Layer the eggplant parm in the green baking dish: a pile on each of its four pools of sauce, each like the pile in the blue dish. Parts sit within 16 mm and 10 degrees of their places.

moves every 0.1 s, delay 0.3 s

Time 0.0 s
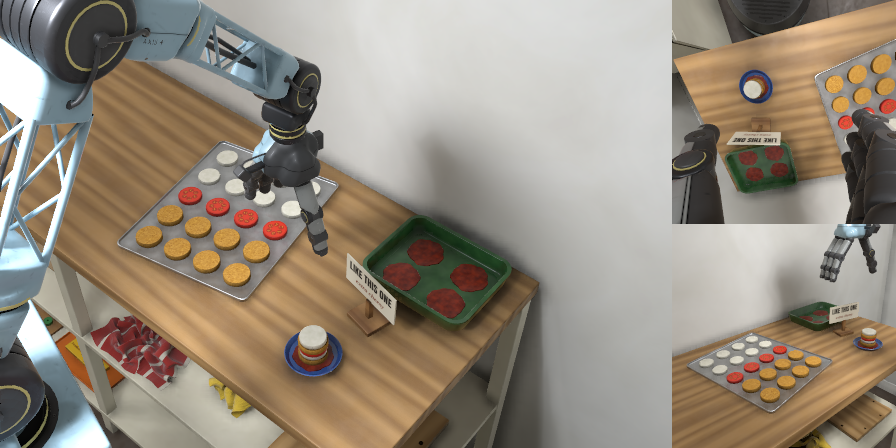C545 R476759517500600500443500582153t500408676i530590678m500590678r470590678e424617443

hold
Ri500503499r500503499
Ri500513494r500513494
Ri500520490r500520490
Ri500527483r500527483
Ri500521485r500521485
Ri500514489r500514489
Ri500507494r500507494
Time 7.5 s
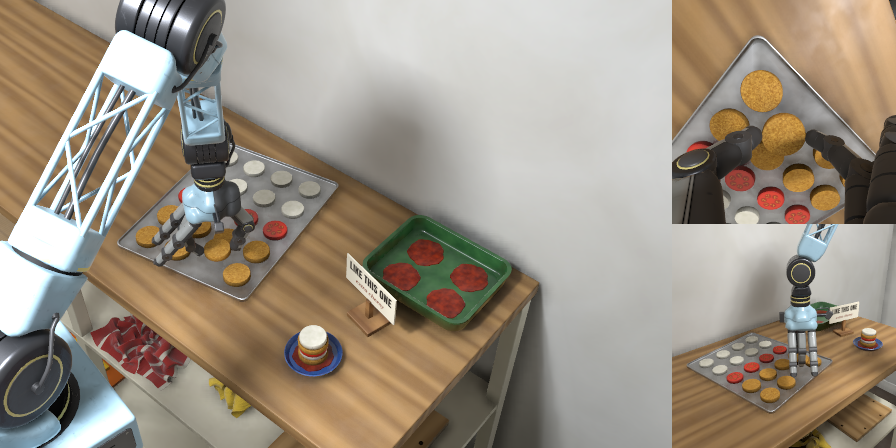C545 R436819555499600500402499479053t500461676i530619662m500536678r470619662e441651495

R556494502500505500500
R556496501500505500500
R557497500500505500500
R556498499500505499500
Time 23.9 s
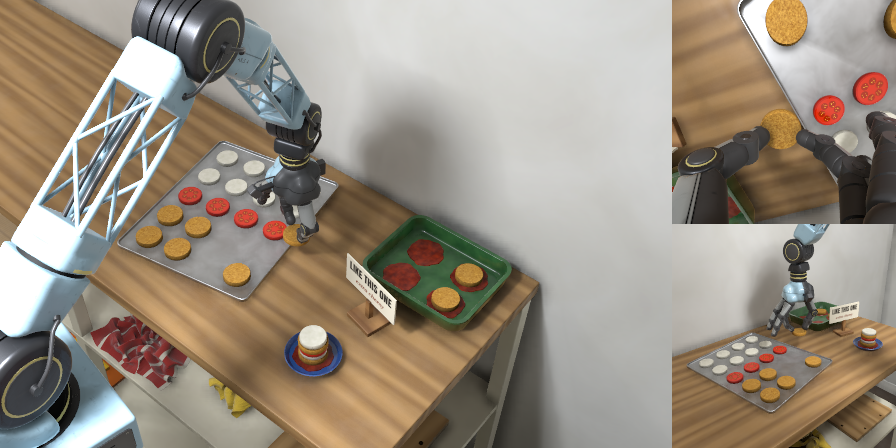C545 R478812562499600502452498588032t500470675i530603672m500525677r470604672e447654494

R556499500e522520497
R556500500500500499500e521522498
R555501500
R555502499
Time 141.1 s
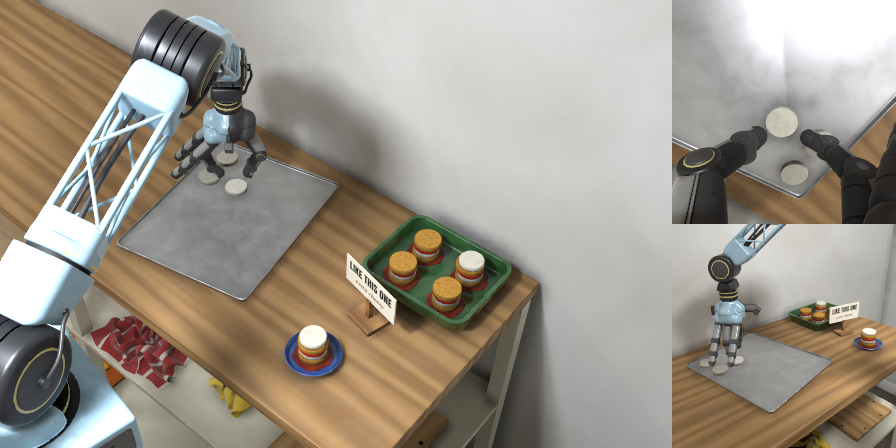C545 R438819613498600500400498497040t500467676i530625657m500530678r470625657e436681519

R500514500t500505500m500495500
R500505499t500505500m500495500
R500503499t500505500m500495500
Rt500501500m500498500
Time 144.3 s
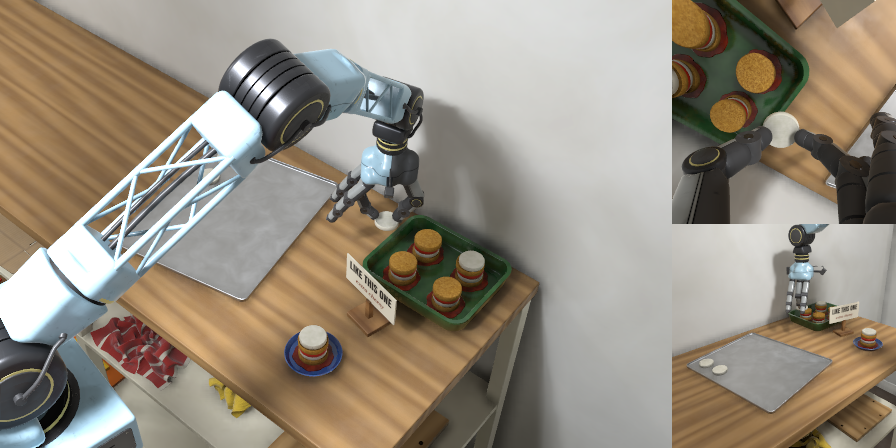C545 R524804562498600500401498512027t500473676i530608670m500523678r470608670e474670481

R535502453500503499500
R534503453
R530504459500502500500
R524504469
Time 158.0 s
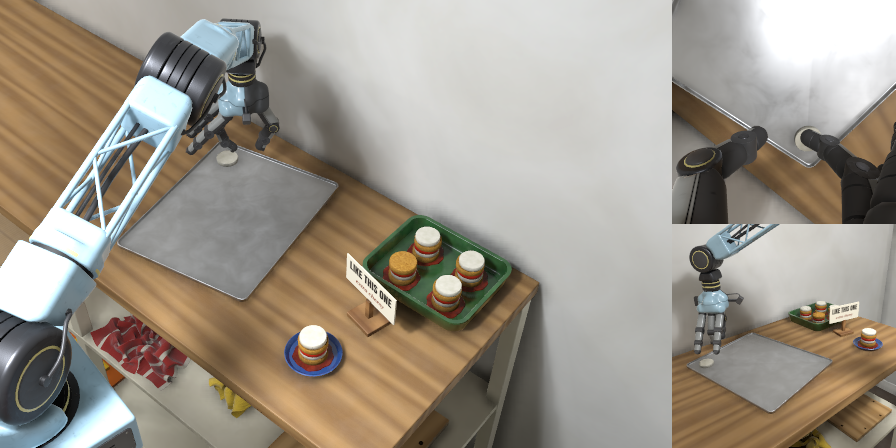C545 R442813631499600500401499488040t500467676i530625657m500531678r470624657e434695525

R491506506501499500500
hold
hold
hold
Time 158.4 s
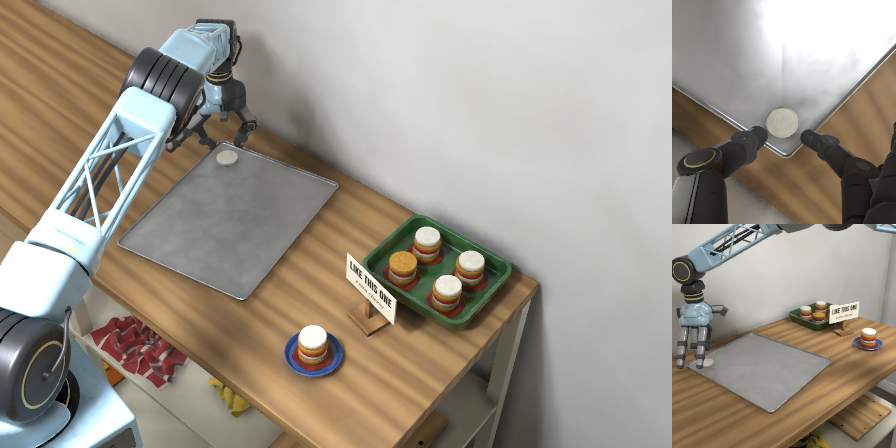C545 R430819639499600499401499487040t500467676i530625657m500531678r470624657e424706532

R500512500
R501522500t500502500m500498500
R501523499t500505500m500495500
R500513500t500505500m500495500
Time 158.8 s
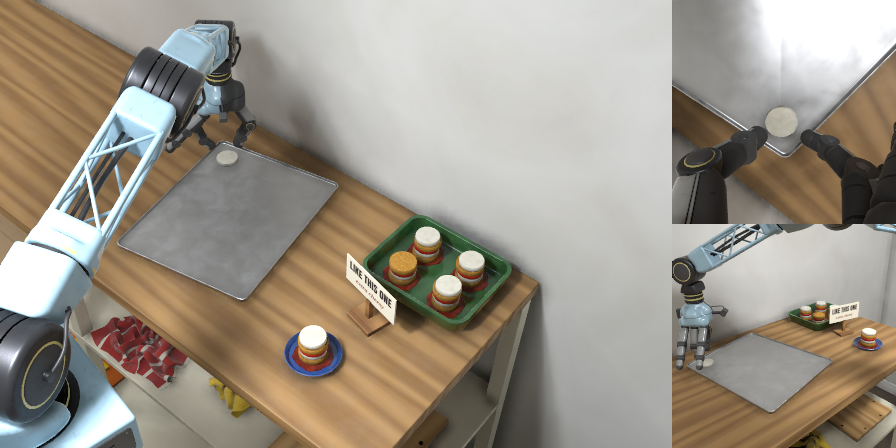C545 R430819639499600500401499486040t500467676i530625657m500531678r470624657e424706532

R500505499t500505500m500495500
Rt500505500m500495500
R500502500t500502499i500499501m500497499r500500501
Rt500504499i500494505m500493498r500495505
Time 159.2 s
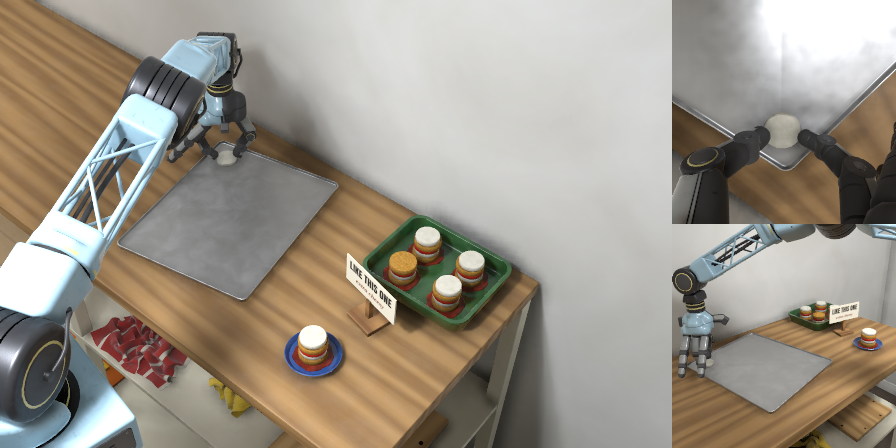C545 R430826639499600500401499486031t500472676i530625657m500526678r470624657e424711533

Ri500493506r500493506
Ri500492506r500491507
R500501500i500492506r500493505
R500494500i500492506r500492506
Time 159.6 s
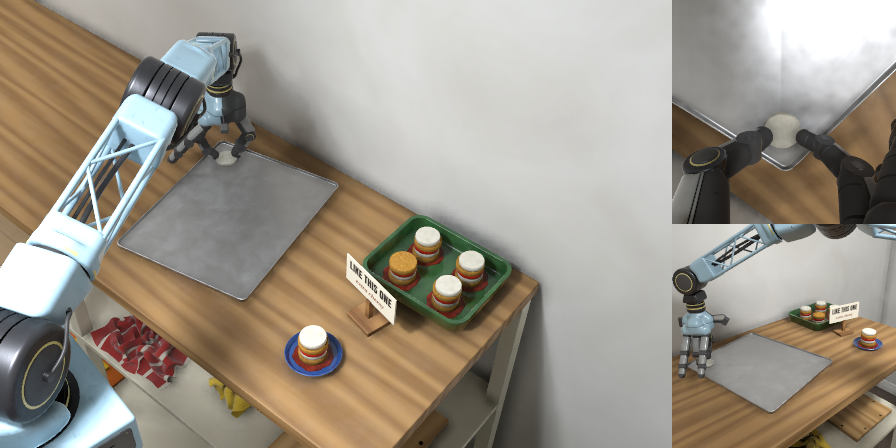C545 R430826639499600500401499486028t500474675i530621660m500525678r470622659e424711533

R501485498i500492505r500492505
R508472493500501500500t500503499i500492505r500493505
R515466485500502500500r500495503
R526467476500503500500i500495503r500496502
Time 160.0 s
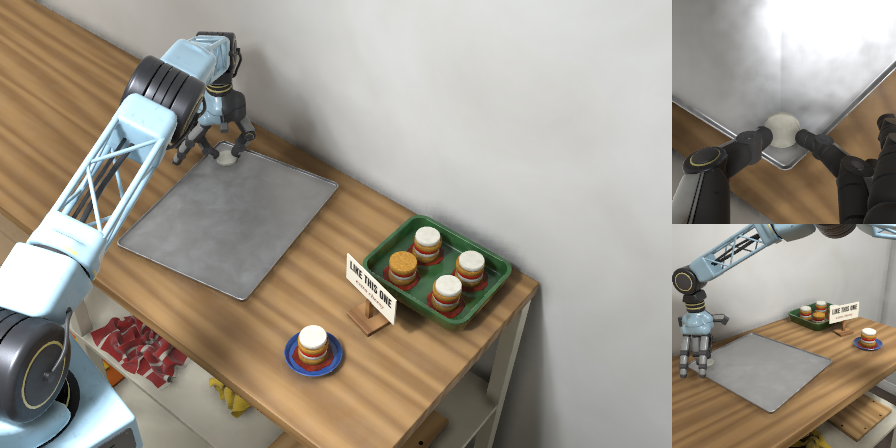C545 R430824639499600500401499486027t500474676i530611668m500524678r470611668e424709532

R533474468500503501500
R539481463499503501500r500497501
R541485461499503501500r500498501
R540489461499503500500
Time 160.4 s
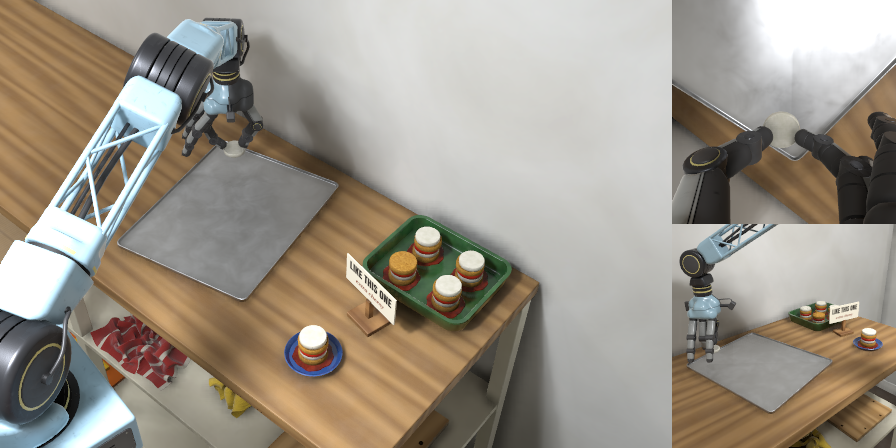C545 R437813632499600500401499489026t500474676i530604671m500523678r470605671e429697528

R541491461500504500500
R541493462500504500500
R542494461499504500500
R541495461499504500500
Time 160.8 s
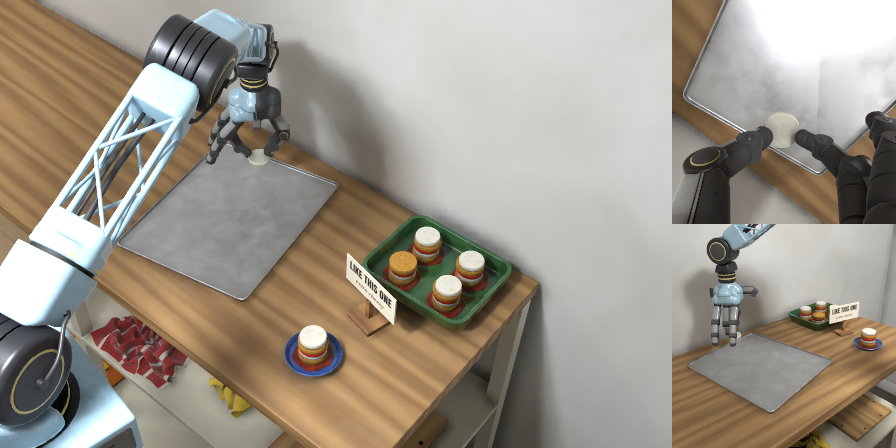C545 R453807617499600500400499494026t500474675i530603672m500523678r470603672e440683518

R541496461499504500500
R541496461500504500500
R541498461499504500500
R541498461500504500500
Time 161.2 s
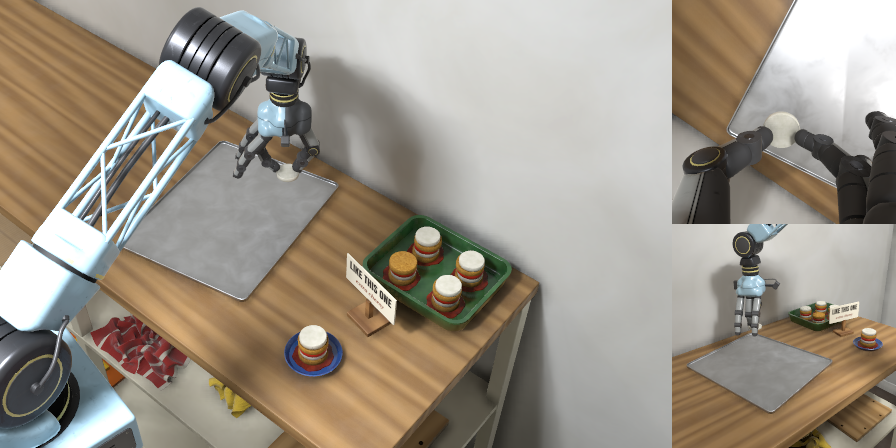C545 R470805601499600501400499499026t500474675i530603672m500523678r470603672e450674507

R541499461500504500500
R541499461499504500500
R541499461499504500500
R540500462499504500500
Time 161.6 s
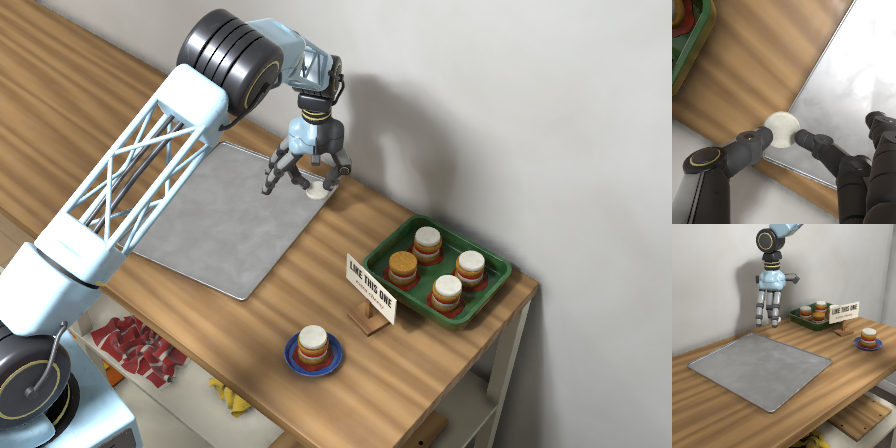C545 R487804586499600501400499505026t500474675i530603672m500523678r470603672e458668497

R540501461500503500500
R540501461500503500500
R541501461500503500500
R541502462500504500500
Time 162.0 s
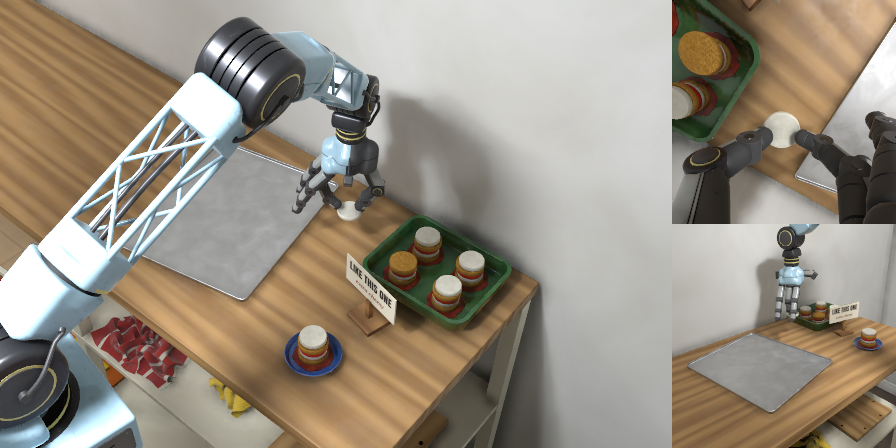C545 R504804570499600500401499511026t500474675i530603672m500523678r470603672e466665487

R540503462500503500500
R535504467500503500500
R527504475
R514503486499502500500
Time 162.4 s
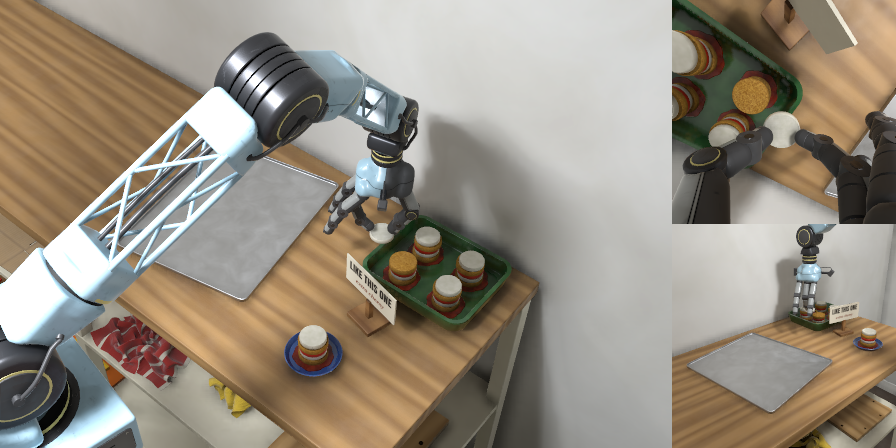C545 R521805555499600500401499515026t500474675i530603672m500523678r470603672e474665477

R505501495
hold
hold
R499512500e500505505
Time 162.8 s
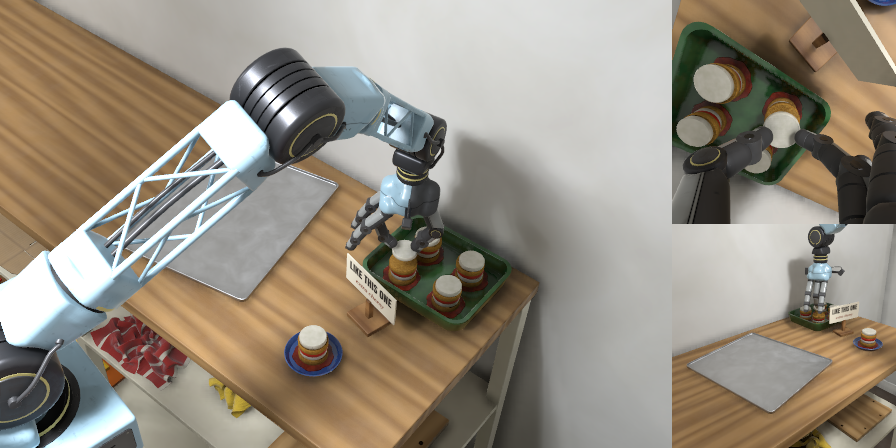C545 R530806546498600500402498518026t500474675i530603672m500523678r470603672e479666470

R499522500e502510507
R499520500t500500499i500505497m500498499r500506497e503510506
R500509501t500496500i500515490m500504500r500514491e501504502
Rt500493500i500518487m500507500r500518487
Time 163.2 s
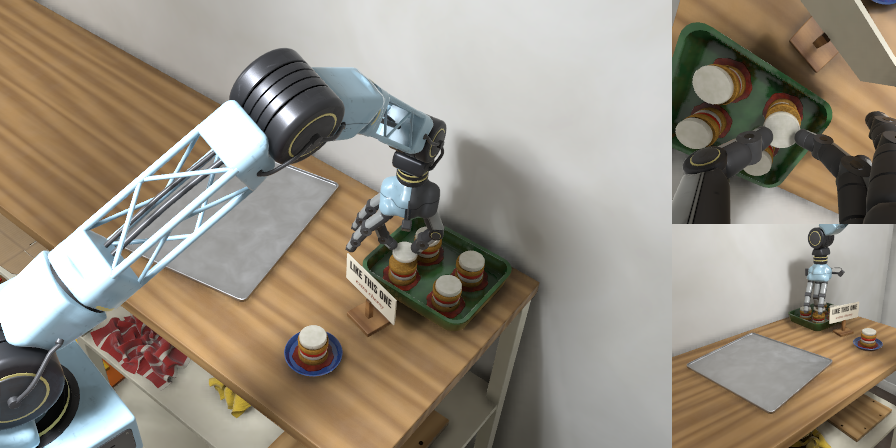C545 R530811546498600500402499518026t500474675i530603672m500523678r470603672e480669472

Ri500515489m500508501r500515488
R500500500i500509493r500510492
R500500499501500500500
hold
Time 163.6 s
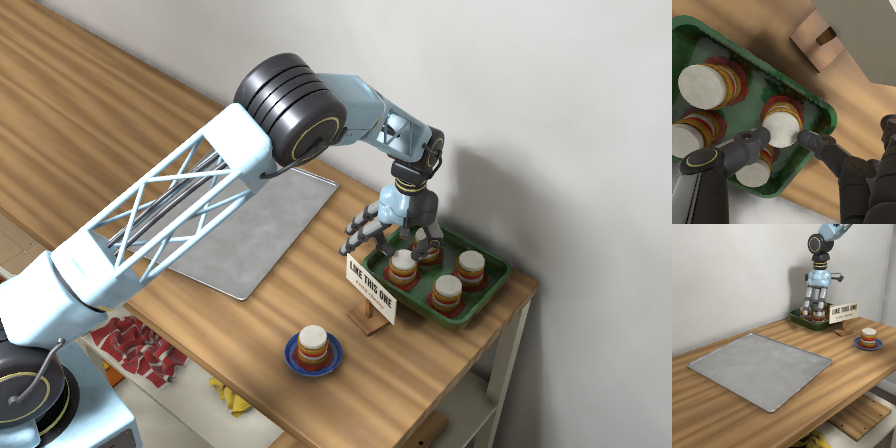C545 R530813546499600500402499518035t500470675i530618662m500528678r470617663e480670473

hold
R500491501t500498501m500502500
R500481500t500494501m500505500
R499465499t500491500m500508500
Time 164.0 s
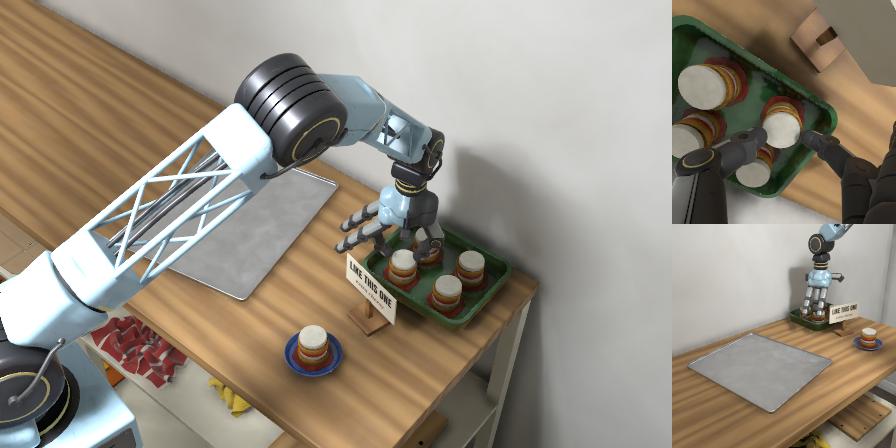C545 R530813546499600501402498518041t500467675i530625657m500531678r470625657e480670472

R498453498t500489500m500510500
R495444496
R491444492
R484451485
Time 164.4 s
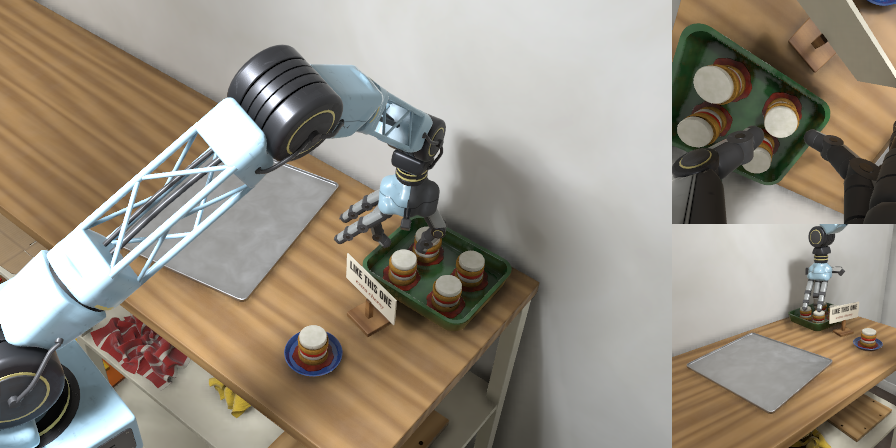C545 R530804546499600501402499518053t500461676i530624657m500537678r470625657e478666471

R477460480
R474479476
R475494478
R484503486
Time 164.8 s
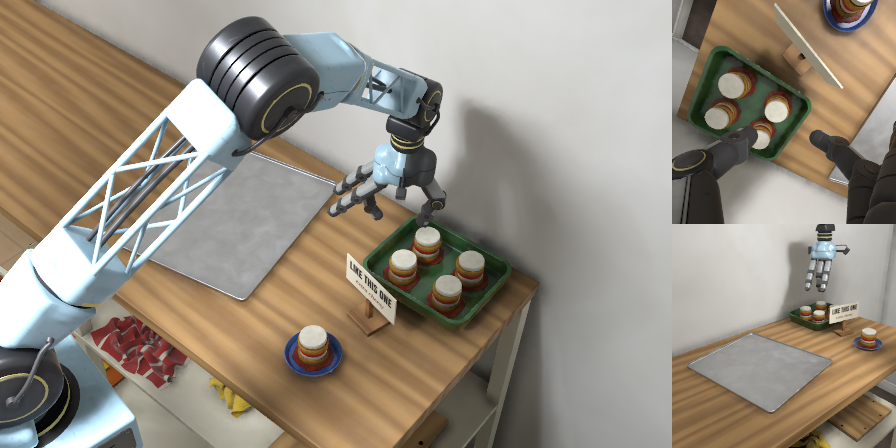C545 R525782541499600501402499518064t500455676i530625657m500542678r470625657e471651463

hold
hold
hold
hold
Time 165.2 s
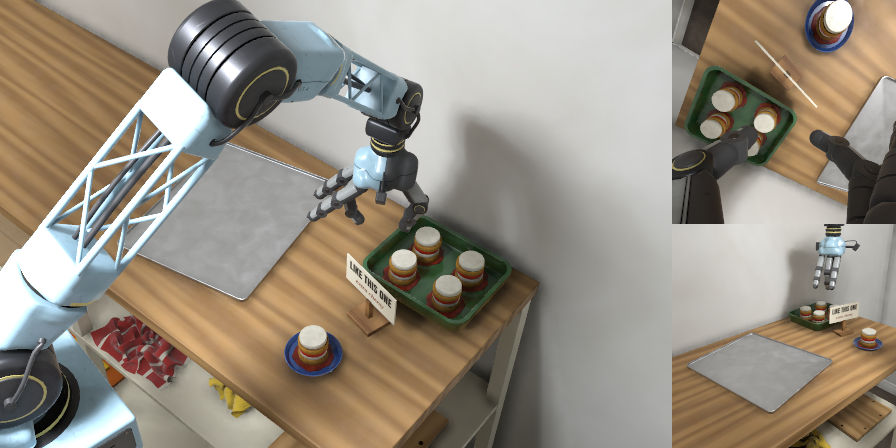C545 R517779534499600501402499518064t500455676i530625657m500543678r470625657e465641457

hold
hold
hold
hold
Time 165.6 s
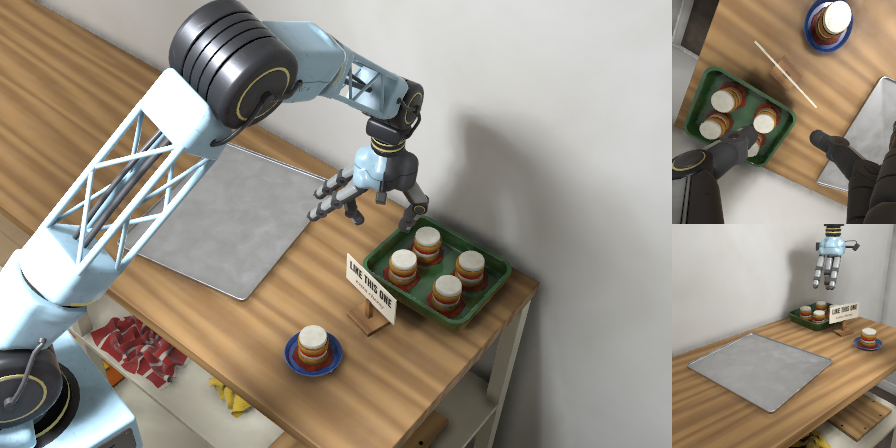C545 R517779534499600501402499518064t500455676i530625657m500543678r470625657e465642457

hold
hold
hold
hold
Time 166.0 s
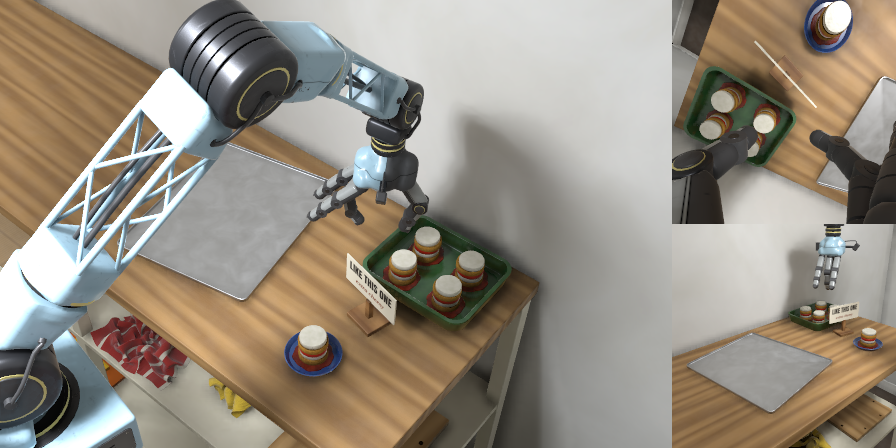C545 R517779534499600501402498518064t500455676i530625657m500543678r470625657e465642457

hold
hold
hold
hold
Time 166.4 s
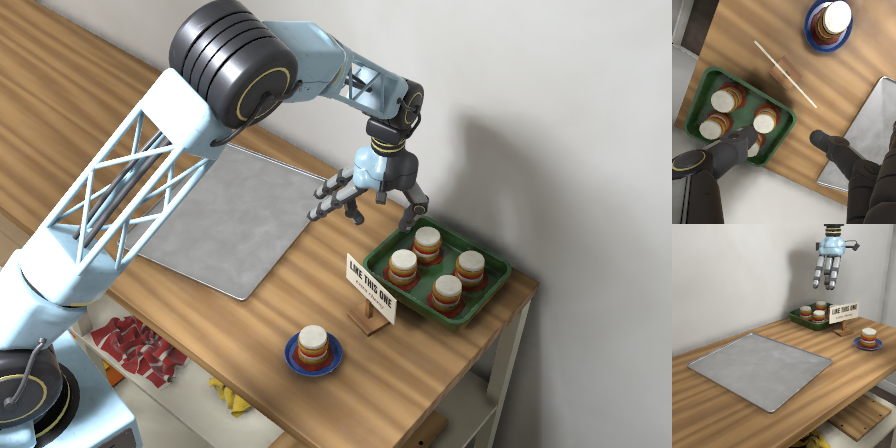C545 R517779534499600501402498518064t500455676i530625657m500543678r470625657e465642457

done
